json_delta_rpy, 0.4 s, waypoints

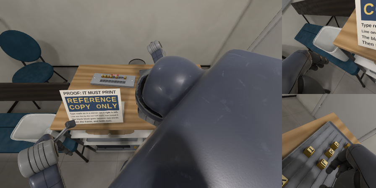R 198 -695 71, 1 1 -100, -70 -71 -1, 13, tips 15 27 125, 15 66 125, 7 44 74, -10 40 66, -22 40 59. L 428 3 97, 0 0 -100, -100 0 0, 96, tips 15 12 123, 21 -106 124, 4 -106 125, -13 -107 122, -28 -104 102. Base. Head -62 54. Camera 66 -67 639, 27 -52 -81, -88 -47 0

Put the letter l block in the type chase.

{"right": {"position": {"x": -42.7, "y": -23.6, "z": -9.7}, "rotation": {"roll": -0.6, "pitch": 0.5, "yaw": -9.0}, "thumb": {"thumb_x": -0.3, "thumb_y": -0.1, "thumb_z": 0.3}, "index": {"index_x": -0.5, "index_y": -0.4, "index_z": 0.2}, "middle": {"middle_x": -0.1, "middle_y": 0.2, "middle_z": 0.1}, "ring": {"ring_x": 0.0, "ring_y": 0.1, "ring_z": 0.0}, "little": {"little_x": 0.1, "little_y": -0.5, "little_z": 0.4}}, "left": {"position": {"x": -0.1, "y": 0.0, "z": -0.3}, "rotation": {"roll": 0.0, "pitch": 0.1, "yaw": 0.0}}, "base": {"forward": 0.2, "left": 0.1, "turn_left": 0.0}, "head": {"pan": 0.1, "tilt": 0.0}}
